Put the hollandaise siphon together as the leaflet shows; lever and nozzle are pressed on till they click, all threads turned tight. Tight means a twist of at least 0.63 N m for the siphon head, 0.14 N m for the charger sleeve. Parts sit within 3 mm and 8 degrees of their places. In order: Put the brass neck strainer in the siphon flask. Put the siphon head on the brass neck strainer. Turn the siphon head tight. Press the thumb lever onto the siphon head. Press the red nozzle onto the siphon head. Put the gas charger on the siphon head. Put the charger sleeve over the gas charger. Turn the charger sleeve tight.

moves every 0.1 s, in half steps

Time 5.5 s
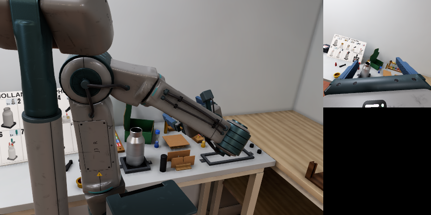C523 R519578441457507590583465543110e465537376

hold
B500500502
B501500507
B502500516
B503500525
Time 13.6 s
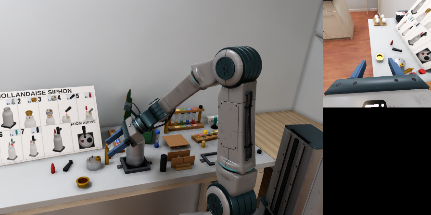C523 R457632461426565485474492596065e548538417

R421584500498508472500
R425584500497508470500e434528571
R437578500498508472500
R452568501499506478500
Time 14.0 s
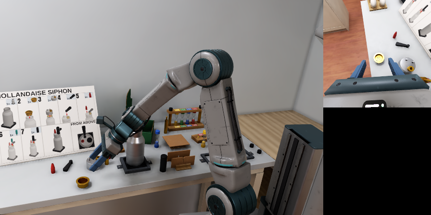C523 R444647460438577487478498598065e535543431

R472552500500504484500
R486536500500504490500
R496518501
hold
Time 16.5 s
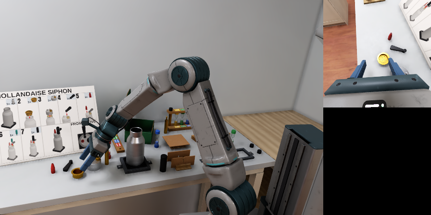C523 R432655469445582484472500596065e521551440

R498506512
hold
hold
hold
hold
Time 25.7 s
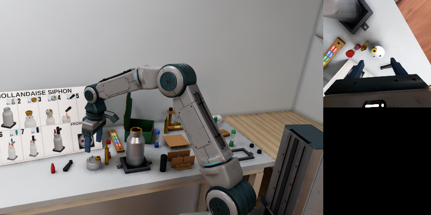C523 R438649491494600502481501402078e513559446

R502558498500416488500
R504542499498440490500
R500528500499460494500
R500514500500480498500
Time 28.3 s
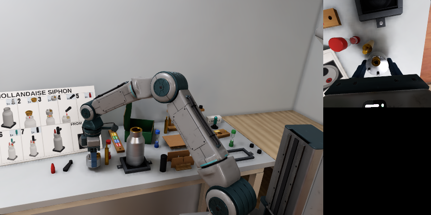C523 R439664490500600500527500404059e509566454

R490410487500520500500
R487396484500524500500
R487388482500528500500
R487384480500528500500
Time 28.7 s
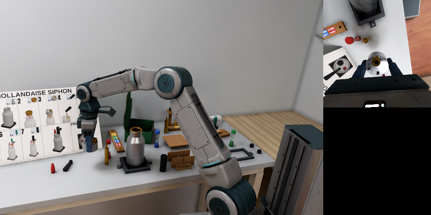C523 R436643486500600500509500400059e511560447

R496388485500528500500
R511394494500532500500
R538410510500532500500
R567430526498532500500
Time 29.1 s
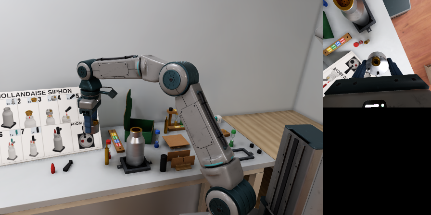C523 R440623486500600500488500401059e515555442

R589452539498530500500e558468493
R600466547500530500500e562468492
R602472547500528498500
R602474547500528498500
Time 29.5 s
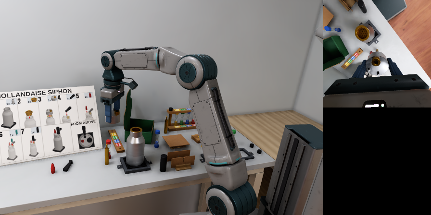C523 R457616494500600500470500405059e527549440

R592486542500528500500
R577506537500528500500
R552520524500522498500
R526526512500516498500
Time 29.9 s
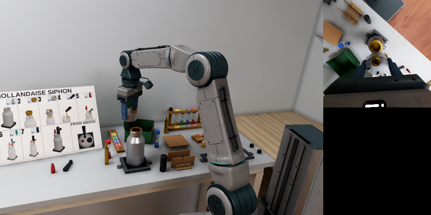C523 R474617502500600499452500412059e533546438

R509522503
R502510500500504500500
R500502500
hold
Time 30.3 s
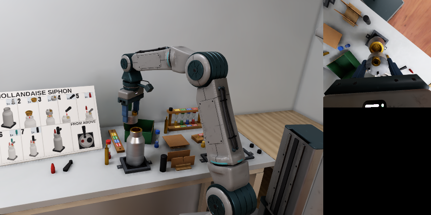C523 R474619502500600499449500414059e533546438

hold
R509502493
R518508487
R528514484
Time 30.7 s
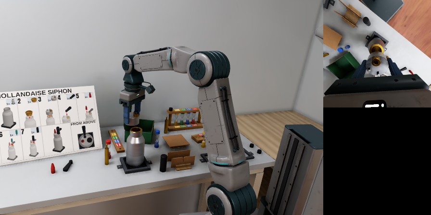C523 R477621501500600500449500414059e534545437

R531518481
R526520486
R515518490500494500500
R506516497500460500500
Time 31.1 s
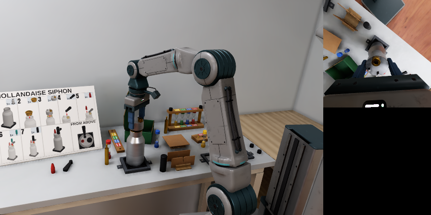C523 R481625498500600500452500412059e537543434

R502512500500424500500
R500508502500404500500
R498508502500402500500
R498506498500402500500
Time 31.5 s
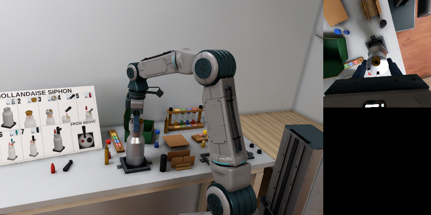C523 R481627499500600500515500401059e538544435

R499502496500400500500e514500510
R501500496500400500500
R504502499500400502500
R502502500500400502500
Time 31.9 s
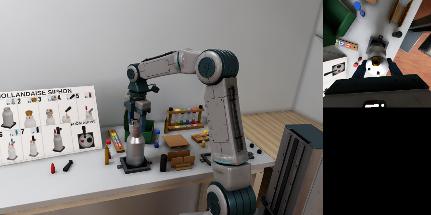C523 R481627498500600500569500428059e540544437

R502502502500400500500
R500502502500400498500
R498502502500406500500
R500506500500438500500
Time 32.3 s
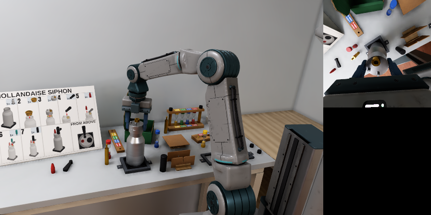C523 R481628498500600500600500495059e542544439

R502512498
R500512498
hold
hold
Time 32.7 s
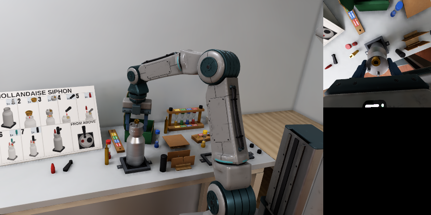C523 R481629498500600500600500499059e542544439

R500504500500546500500
R500504500500594500500
R500504500500620500500
R500504500500622500500
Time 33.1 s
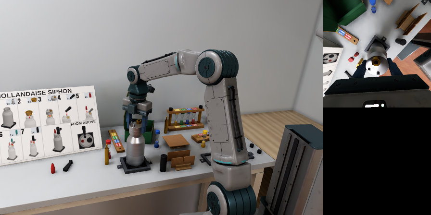C523 R481629498500600500582500443059e540544438

R500504500500622500500e493500495
R500504500500622500500
R500504500500624500500
R500504500500624500500
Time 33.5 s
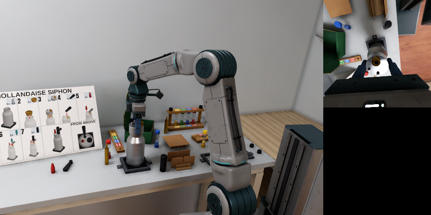C523 R481629498500600500523500403059e538544436

R500504500500624500500
R500504500500622500500
R500504500500622500500
R500504500500622500500
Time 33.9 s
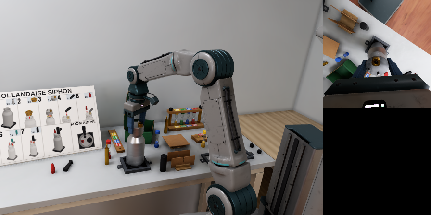C523 R481630498500600500435500424059e536544434

R500504500500624500500
R500504500500624500500
R500504500500622500500
R500504500500622500500e495500497
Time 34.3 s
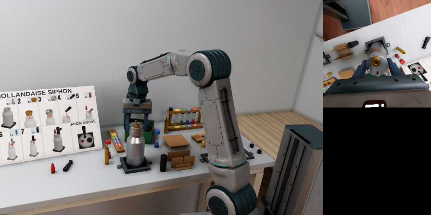C523 R481630498500600500400500498059e534544433

R500504500500624500500
R500504500500624500500
R500504500500622500500
R502504500500622500500
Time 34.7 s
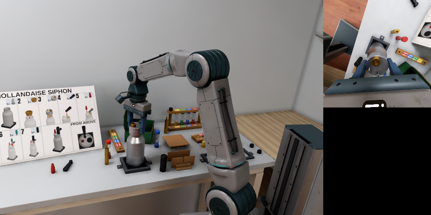C523 R481630498500600500432500573059e532544431

R502504500500624500500
R502504500500624500500
R502504500500622500500
R500504500500622500500
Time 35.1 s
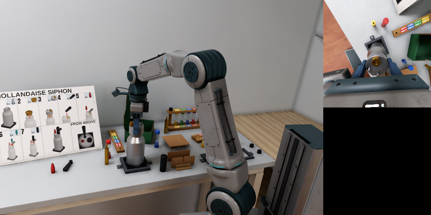C523 R481630498500600500508500600059e530544429

R502504500500624500500
R502504498500616500500
R500504498500576500500
hold
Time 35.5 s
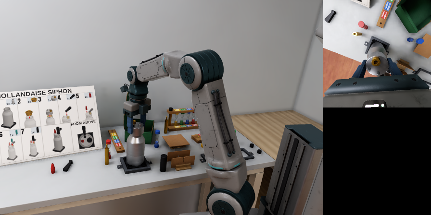C523 R481630498500600501566500575059e528544428

R500504498498508500500
hold
hold
R500498500500500500500
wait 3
R500500500500500500512
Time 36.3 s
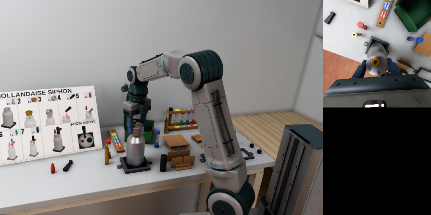C523 R481630498500600500567500574059e527544428

hold
hold
hold
R500500500500484500500
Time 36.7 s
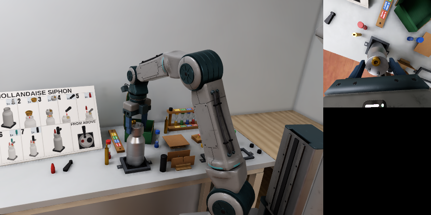C523 R481630498500600500567500575071e527544428

R500502498500444500500
R500504498500406500500
R502502498500388500500
R502500500500386500500
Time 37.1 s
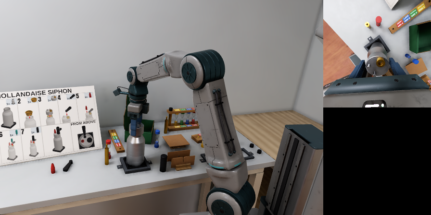C523 R481630498500600500509500600071e529544429

R500500500500384500500
R498500500500384500500
R500500500500384500500
R502500500500386500500
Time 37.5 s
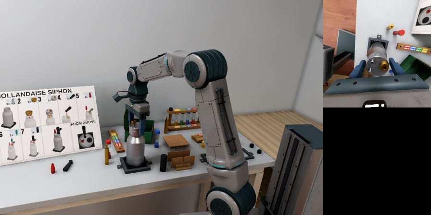C523 R481630498500600500442500582071e531544430

R500500500500386500500
R500500500500386500500e514500512
R500500500500384500500
R500500500500384500500
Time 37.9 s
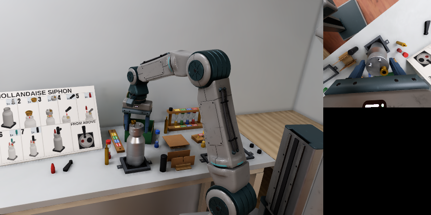C523 R481630498500600500400500506071e533544432

R500500500500386500500
R500500500500386500500
R500500500500386500500
R500500500500384500500
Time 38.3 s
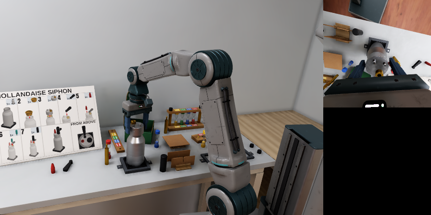C523 R481630498500600500420500440071e535544433

R500500500500384500500
R500500500500386500500
R500500500500386500500e514500512
R500500500500386500500
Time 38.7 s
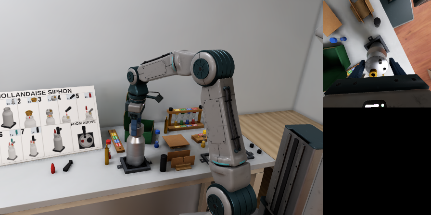C523 R481630498500600500497500400071e537544435

R502500500500384500500
R500500498500384500500
R500500498500384500500
R500500500500402500500
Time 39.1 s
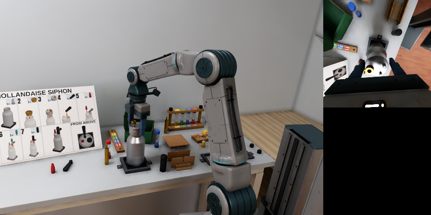C523 R481630498500600500563500422071e539544437

R500500500500444500500
hold
R500500500500498500500
hold
hold
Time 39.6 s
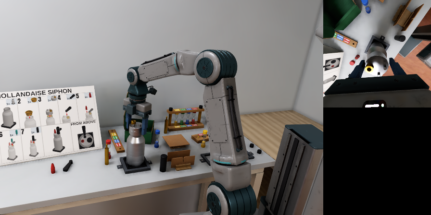C523 R481630498500600500580500440071e539544438

R500500500500500500478
hold
hold
hold
R502500500500504500500
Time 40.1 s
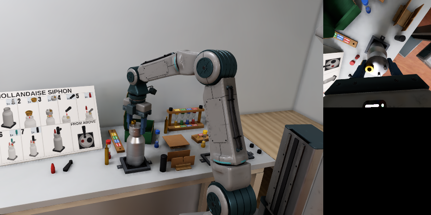C523 R481630498500600500580500440059e539544438

R502500500500536500500
R502500500500578500500
R500500500502608500500
R500500500502616498500
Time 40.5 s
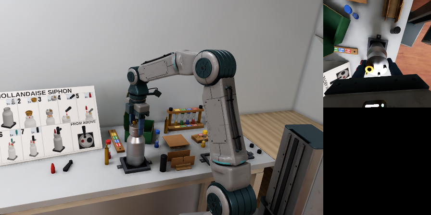C523 R481630498499600500546500411059e538544436

R500500500500616498500
R502500500500614500500e495500497
R502500500500614500500
R502500500500614500500
